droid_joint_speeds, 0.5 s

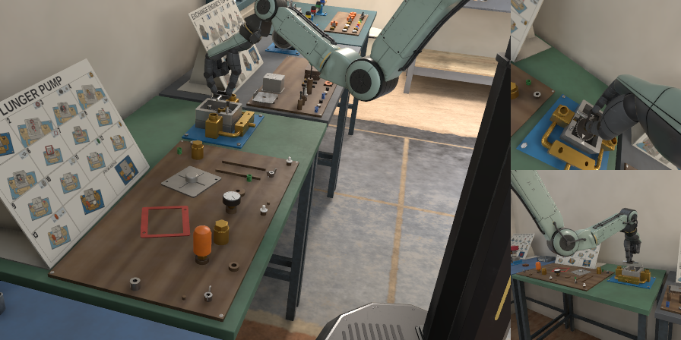R joints 42 21 92 17 -81 -24, 582 -350 928, 0 4 -100, 96 -27 -1, 11, tips 19 35 149, 21 78 150, 8 53 76, -13 51 68. Torso joints 710. Base. Camera 496 1088 1458, -2 -88 -48, -100 -1 6

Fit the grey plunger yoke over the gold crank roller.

[0.03, -0.01, -0.16, 0.03, 0.15, -0.08, 1.00, 0.000, 0.000, 0.000, 0.000, 0.000, 0.000, 0.000, 0.000, 0.000, 0.000, 0.000, 0.000, 0.000, 0.000, 0.000, 0.000]
